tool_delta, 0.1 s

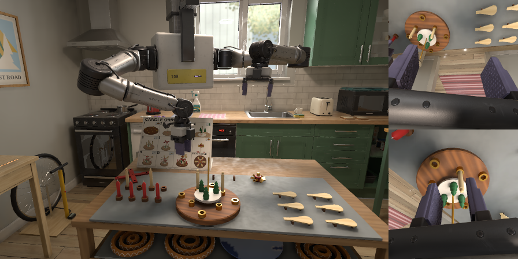R -49 293 872, 0 100 0, 53 0 85, 36. L 260 73 946, -8 99 -8, 90 3 -43, 90. Base. Camera 1360, 0 23 97, 100 1 0

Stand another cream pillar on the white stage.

R556493500500500468500 L500500500
